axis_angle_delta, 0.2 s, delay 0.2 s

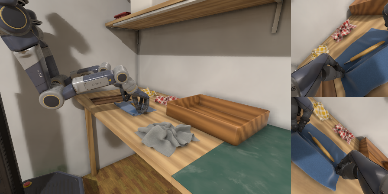R 560 -177 777, 2 1 -100, 97 23 2, 0, tips 12 42 125, 21 47 125, 4 50 126, -13 47 122, -28 49 109. L 555 32 778, 2 -1 -100, -100 -5 -2, 0, tips 14 -40 126, 24 -48 125, 8 -53 126, -10 -43 56, -22 -42 51. Base. Camera 226 -893 1070, 44 86 -27, 89 -46 1

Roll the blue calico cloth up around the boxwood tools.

right position: -0.5 -0.1 1.8; rotation: 0.32 -0.95 -0.01 2.0; thumb: 0.4 2.0 -0.8; index: -0.1 -0.9 -0.4; middle: 0.0 -0.6 -0.3; ring: 0.0 0.0 0.0; little: 0.0 0.0 0.0
left position: -0.7 -0.1 1.7; rotation: 0.13 -0.99 0.01 2.0; thumb: 0.3 -2.6 -0.9; index: -0.3 1.0 -0.4; middle: -0.2 1.0 -0.5; ring: 0.0 0.0 0.0; little: 0.0 0.0 0.0
